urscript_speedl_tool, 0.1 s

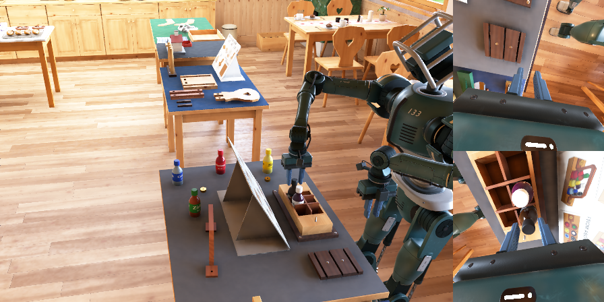R 282 932 1480, 0 100 -1, -98 0 -20, 38. L 481 847 1157, 0 100 1, 98 0 19, 22. Base. Camera 1904, 1 47 88, 100 -1 0

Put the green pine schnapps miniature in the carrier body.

speedl(in_tool([0.001, -0.001, -0.084, 0.00, 0.00, 0.00]), a=5) # right
rq_move(166) # right
speedl(in_tool([0.000, 0.000, 0.000, 0.00, 0.00, 0.00]), a=5) # left
rq_move(204) # left
set_base([0.000, 0.000, 0.00])
